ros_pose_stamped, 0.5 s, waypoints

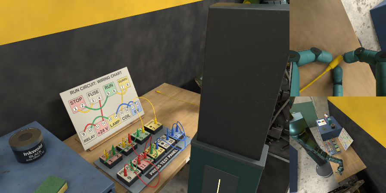R 417 174 6, -7 -50 -87, -92 -31 25, 24, tips 0 -20 136, 17 10 136, -17 10 136. Base. Camera -763 -89 757, 73 48 -48, 53 -85 -4
pose: {position: {x: 0.4168, y: 0.1739, z: 0.0056}, orientation: {x: 0.802, y: -0.538, z: 0.114, w: 0.233}}
gripper: {position: 0.0239}
thumb: {thumb_x: 0.0000, thumb_y: -0.0205, thumb_z: 0.1362}
index: {index_x: 0.0174, index_y: 0.0101, index_z: 0.1361}
middle: {middle_x: -0.0174, middle_y: 0.0100, middle_z: 0.1363}
base: {forward: 0.0000, left: 0.0000, turn_left: 0.000}

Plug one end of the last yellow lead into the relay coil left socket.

pose: {position: {x: 0.4162, y: 0.1737, z: 0.0047}, orientation: {x: 0.803, y: -0.538, z: 0.114, w: 0.232}}
gripper: {position: 0.0147}
thumb: {thumb_x: 0.0000, thumb_y: -0.0154, thumb_z: 0.1362}
index: {index_x: 0.0135, index_y: 0.0081, index_z: 0.1361}
middle: {middle_x: -0.0134, middle_y: 0.0080, middle_z: 0.1363}
